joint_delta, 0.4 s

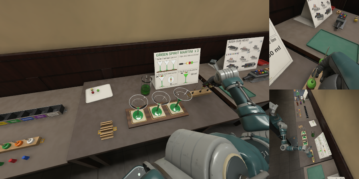R joints 128 128 -109 86 40 -65 77, 200 -796 945, 41 -11 -91, -27 -96 -1, 17, tips 15 25 124, 15 69 126, 6 43 74, -10 40 66, -22 39 60. Torso joints 695. Base. Head -38 46. Camera 113 -56 1418, 55 -42 -72, -61 -79 0

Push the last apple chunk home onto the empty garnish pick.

R472481621538542402441501t500500500i500501500m500500500r500500500l500500500 B500500500 E501500
